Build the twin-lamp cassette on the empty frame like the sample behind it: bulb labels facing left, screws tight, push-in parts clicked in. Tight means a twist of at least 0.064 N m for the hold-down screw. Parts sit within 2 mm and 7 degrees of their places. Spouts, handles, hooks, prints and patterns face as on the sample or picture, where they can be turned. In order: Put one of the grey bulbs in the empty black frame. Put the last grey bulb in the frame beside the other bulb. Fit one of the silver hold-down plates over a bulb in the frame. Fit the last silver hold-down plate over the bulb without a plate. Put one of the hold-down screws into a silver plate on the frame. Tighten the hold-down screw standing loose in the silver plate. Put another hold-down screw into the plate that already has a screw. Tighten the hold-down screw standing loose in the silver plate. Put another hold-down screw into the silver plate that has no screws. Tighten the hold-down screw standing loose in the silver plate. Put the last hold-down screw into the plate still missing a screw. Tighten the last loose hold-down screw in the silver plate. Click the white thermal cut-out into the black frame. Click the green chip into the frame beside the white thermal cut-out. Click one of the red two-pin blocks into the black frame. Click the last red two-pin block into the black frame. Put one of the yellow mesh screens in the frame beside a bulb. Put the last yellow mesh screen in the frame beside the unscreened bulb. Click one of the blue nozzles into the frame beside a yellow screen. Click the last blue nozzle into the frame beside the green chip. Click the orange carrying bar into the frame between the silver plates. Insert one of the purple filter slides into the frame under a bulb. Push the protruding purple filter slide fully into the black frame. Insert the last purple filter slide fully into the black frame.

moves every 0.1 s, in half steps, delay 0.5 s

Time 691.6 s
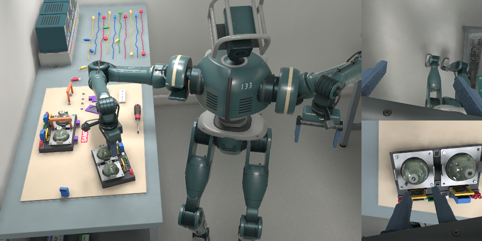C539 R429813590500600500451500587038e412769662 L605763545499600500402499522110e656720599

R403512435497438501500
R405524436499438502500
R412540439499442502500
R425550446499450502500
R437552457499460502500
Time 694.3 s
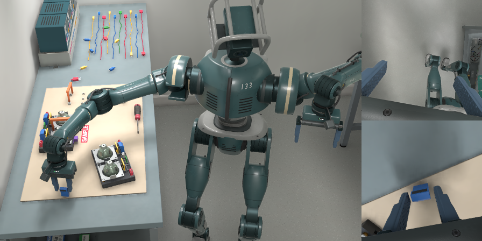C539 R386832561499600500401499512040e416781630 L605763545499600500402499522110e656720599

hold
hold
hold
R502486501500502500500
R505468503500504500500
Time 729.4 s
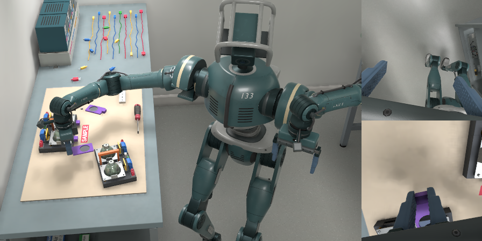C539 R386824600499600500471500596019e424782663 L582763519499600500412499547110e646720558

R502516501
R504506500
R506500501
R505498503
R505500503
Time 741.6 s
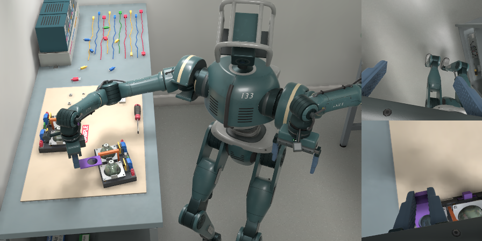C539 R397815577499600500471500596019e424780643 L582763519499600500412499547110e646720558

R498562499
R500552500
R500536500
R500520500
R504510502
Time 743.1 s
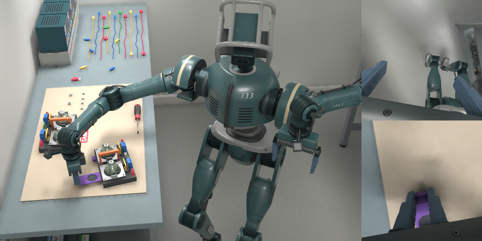C539 R395836576499600500470500596019e425787644 L582763519499600500412499547110e646720558

hold
hold
hold
R504500500
R510500503
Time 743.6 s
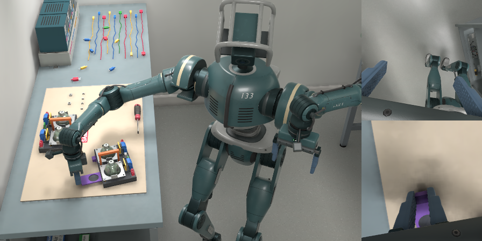C539 R396836577500600500470500596019e425787645 L582763519499600500412499547110e646720558

R520500506
R527500510
R533500511
R536500513
R536500510
R531502510
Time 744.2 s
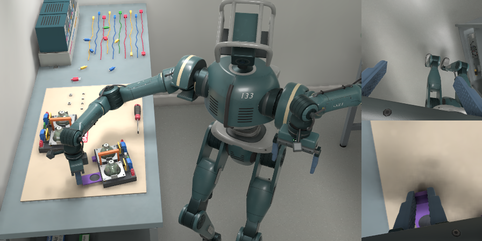C539 R399836577500600500470500596019e425788647 L582763519499600500412499547110e646720558

R523502508
R513500505
R506500501
hold
hold
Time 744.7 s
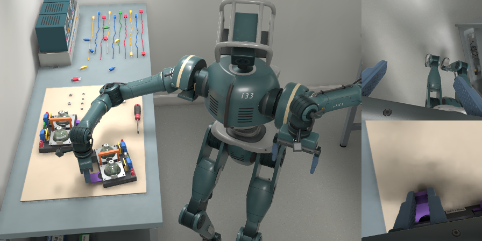C539 R407836580499600500470500596019e425788652 L582763519499600500412499547110e646720558

R500502500500500500512
hold
hold
hold
R502500501
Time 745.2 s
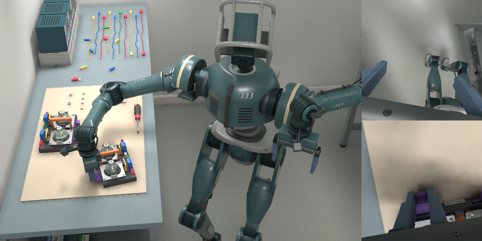C539 R409836580500600500470500596019e425788653 L582763519499600500412499547110e646720558

R504500502
R508500502
R513500505
R517502507
R520502506
R518502505
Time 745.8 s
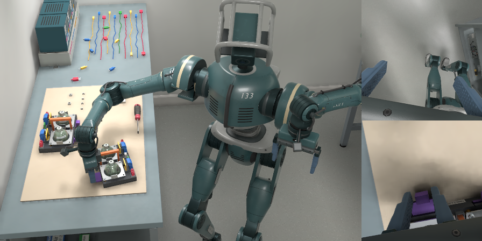C539 R410836581500600500470500596031e425788653 L582763519499600500412499547110e646720558

R512500504
R505500503
hold
hold
hold
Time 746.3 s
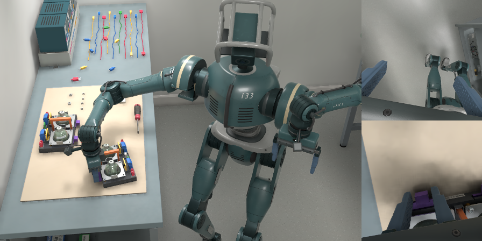C539 R413837582500600500470500596031e425788655 L582763519499600500412499547110e646720558

R500488500
R500472500
R500444500
R503424504500500500540
R512410511500500500540
R527406521500500500540
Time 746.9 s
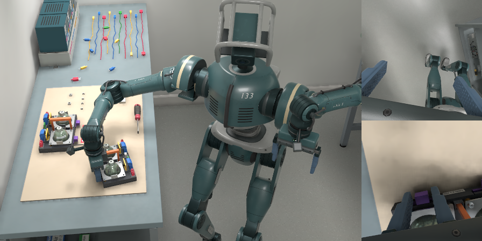C539 R415836582500600500470500596031e425788656 L582763519499600500412499547110e646720558

R542404536500500500540e494460524
R557406551500500500540e495444536
R572406561501500498540e498450542
R580408567501500498539e501454541
R573426562e502462535
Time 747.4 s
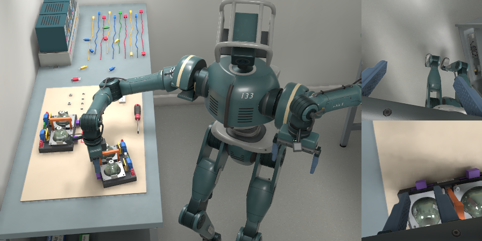C539 R417817584499600500470500596053e424782656 L582763519499600500412499547110e646720558

R559450552e501472528
R540472535
R525490520
R513498509
hold
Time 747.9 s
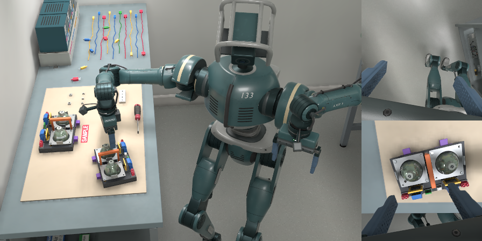C539 R435794599499600499470500596098e423770666 L582763519499600500412499547110e646720558

hold
hold
hold
hold
hold
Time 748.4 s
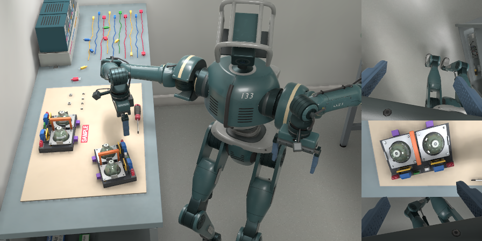C539 R441790604500600500471500596110e424768669 L582763519499600500412499547110e646720558

hold
hold
hold
hold
hold
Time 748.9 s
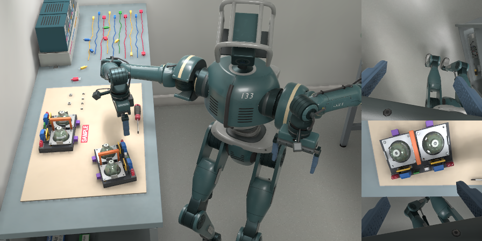C539 R441790604500600500471500596110e424768669 L582763519499600500412499547110e646720558

hold
hold
hold
hold
hold
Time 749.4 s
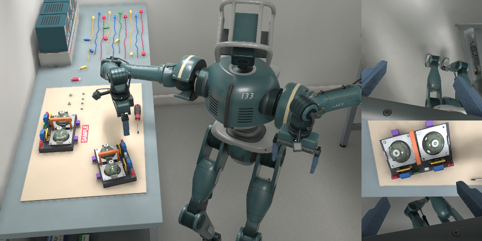C539 R441790604500600500471500596110e424768669 L582763519499600500412499547110e646720558

done
